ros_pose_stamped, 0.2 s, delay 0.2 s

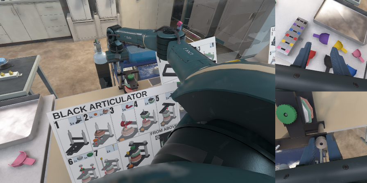R 574 -464 987, 0 1 -100, 45 89 1, 24. L 541 388 1139, 68 -19 -71, -26 -97 0, 43. Base. Head -49 43. Camera 84 -62 1418, 48 -55 -69, -75 -66 0
right_pose: {position: {x: 0.5737, y: -0.4635, z: 0.9872}, orientation: {x: 0.232, y: 0.973, z: 0.005, w: 0.000}}
right_gripper: {position: 0.0236}
left_pose: {position: {x: 0.5412, y: 0.3881, z: 1.1395}, orientation: {x: 0.917, y: -0.120, z: 0.376, w: 0.052}}
left_gripper: {position: 0.0432}
base: {forward: 0.0000, left: 0.0000, turn_left: 0.000}
head: {pan: -0.852, tilt: 0.756}

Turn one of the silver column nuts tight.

right_pose: {position: {x: 0.5731, y: -0.4640, z: 0.9872}, orientation: {x: 0.624, y: 0.781, z: 0.004, w: -0.003}}
right_gripper: {position: 0.0186}
left_pose: {position: {x: 0.5412, y: 0.3882, z: 1.1393}, orientation: {x: 0.917, y: -0.120, z: 0.376, w: 0.052}}
head: {pan: -0.850, tilt: 0.756}
